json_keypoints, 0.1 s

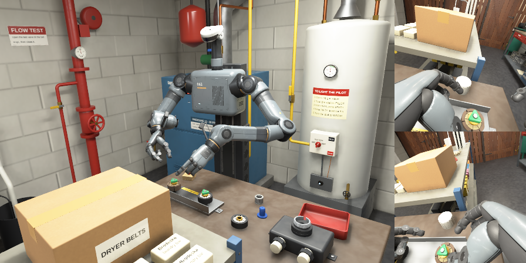R 599 36 993, 10 74 -67, 95 -28 -16, 20, tips 17 21 124, 26 71 125, 6 44 75, -13 40 67. L 604 148 964, 14 -70 -70, -96 -28 9, 50, tips 17 -1 124, 28 -92 125, 6 -44 75, -13 -40 67. Camera 1458 803 1443, -79 -54 -28, -55 83 -5
{"right": {"points": [587.2, -52.5, 1073.0, 580.1, 41.5, 996.1, 618.3, 30.4, 989.6], "thumb": [16.6, 20.7, 123.6], "index": [25.7, 71.3, 125.3], "middle": [5.6, 43.9, 74.8], "ring": [-13.1, 40.3, 66.9]}, "left": {"points": [587.3, 231.1, 1048.2, 570.8, 137.6, 966.9, 638.1, 157.5, 960.8], "thumb": [17.0, -1.0, 123.9], "index": [27.7, -92.0, 124.7], "middle": [5.6, -43.9, 75.1], "ring": [-13.1, -40.4, 66.7]}}

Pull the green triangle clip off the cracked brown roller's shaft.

{"right": {"points": [587.8, -48.6, 1065.3, 580.3, 45.6, 988.6, 619.2, 34.3, 981.9], "thumb": [16.5, 20.2, 123.7], "index": [25.8, 71.6, 125.3], "middle": [5.6, 43.6, 74.5], "ring": [-13.1, 40.3, 67.4]}, "left": {"points": [587.3, 231.0, 1048.3, 570.6, 137.4, 967.0, 638.1, 157.4, 960.8], "thumb": [17.1, -0.8, 123.9], "index": [28.3, -92.3, 124.5], "middle": [5.6, -43.9, 75.4], "ring": [-13.1, -40.6, 66.9]}}
